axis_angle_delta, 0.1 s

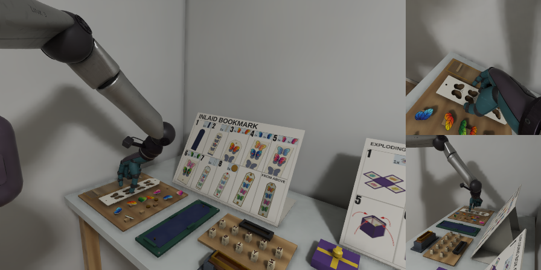R 608 123 39, -23 11 -97, 41 91 0, 32, tips 15 14 124, 15 79 125, 6 44 74, -10 40 66, -22 39 60. Base. Camera -6 -306 423, 93 25 -26, 27 -96 4

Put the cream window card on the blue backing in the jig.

position: 0.1 -0.1 -1.0; gripper: 3.2; thumb: -0.1 0.1 0.0; index: 0.1 0.0 0.0; middle: 0.0 0.0 0.1; ring: 0.0 0.0 0.1; little: 0.0 0.0 0.1
base: 0.0 0.0 0.0
